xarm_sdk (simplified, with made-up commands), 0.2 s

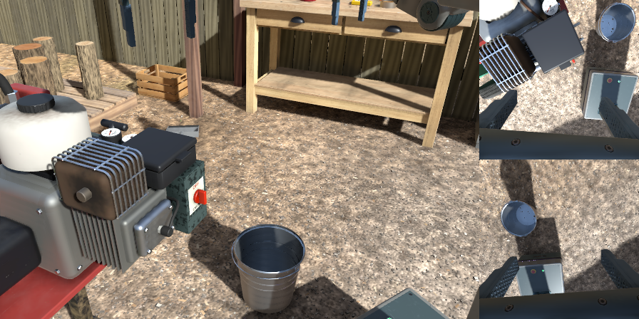R 725 -239 1085, 0 0 -100, 0 -100 0, 110. L 436 541 1189, 0 0 -100, 0 -100 0, 110. Camera -335 834 1381, 74 -45 -50, -52 -85 0
right.set_servo_cartesian([724.6, -239.1, 1084.6, 179.9, 0.1, 0.0])
right.set_gripper_position(850)
left.set_servo_cartesian([435.5, 540.7, 1188.7, 180.0, 0.1, -0.1])
left.set_gripper_position(850)

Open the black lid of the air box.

right.set_servo_cartesian([724.7, -239.5, 1084.4, 179.9, 0.1, 0.0])
left.set_servo_cartesian([434.3, 537.8, 1181.9, 181.4, -0.2, -1.1])
left.set_gripper_position(541)
